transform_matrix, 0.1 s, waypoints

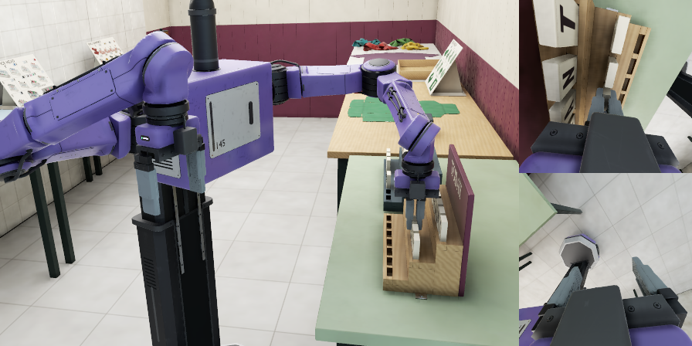R 327 -408 330, 0 0 -100, 0 -100 0, 94. L 534 134 108, 1 0 -100, -92 -39 -1, 11. Base. Camera 908 -959 648, -56 75 -34, 81 58 -4
right matrix: 1.000 0.000 0.001 0.327 0.000 -1.000 0.000 -0.408 0.001 0.000 -1.000 0.330; gripper: 0.094
left matrix: 0.393 -0.919 0.007 0.534 -0.919 -0.393 -0.003 0.134 0.005 -0.005 -1.000 0.108; gripper: 0.011
base: 0.000 0.000 0.000

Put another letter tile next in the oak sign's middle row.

right matrix: 1.000 0.000 0.001 0.328 0.000 -1.000 0.000 -0.408 0.001 0.000 -1.000 0.330
left matrix: 0.393 -0.919 0.021 0.535 -0.919 -0.393 0.000 0.134 0.008 -0.019 -1.000 0.108; gripper: 0.026
